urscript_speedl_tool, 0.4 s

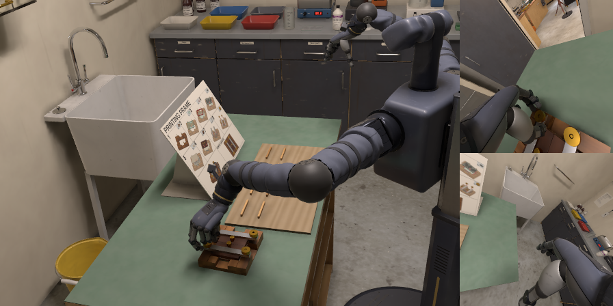R 364 674 1831, 0 100 0, -66 0 76, 96, tips 15 -12 123, 21 106 124, 4 106 125, -13 107 122, -28 104 102. L -142 907 1094, 0 100 -1, 84 1 54, 33, tips 14 -23 124, 24 -70 125, 6 -71 125, -10 -40 66, -22 -39 60. Base. Camera 966, -4 50 87, 100 8 0

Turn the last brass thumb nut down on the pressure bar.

speedl(in_tool([0.000, 0.000, 0.000, 0.00, 0.00, 0.00]), a=5) # right
rq_move(0) # right
set_thumb([0.000, 0.000, 0.000]) # right
set_index([0.000, 0.000, 0.000]) # right
set_middle([0.000, 0.000, 0.000]) # right
set_ring([0.000, 0.000, 0.000]) # right
set_little([0.000, 0.000, 0.000]) # right
speedl(in_tool([0.000, 0.001, 0.000, 0.00, 0.00, -0.05]), a=5) # left
rq_move(168) # left
set_thumb([0.000, 0.000, 0.000]) # left
set_index([0.000, 0.000, 0.000]) # left
set_middle([0.000, 0.000, 0.000]) # left
set_ring([0.000, 0.000, 0.000]) # left
set_little([0.000, 0.000, 0.000]) # left
set_base([0.000, 0.000, 0.000])
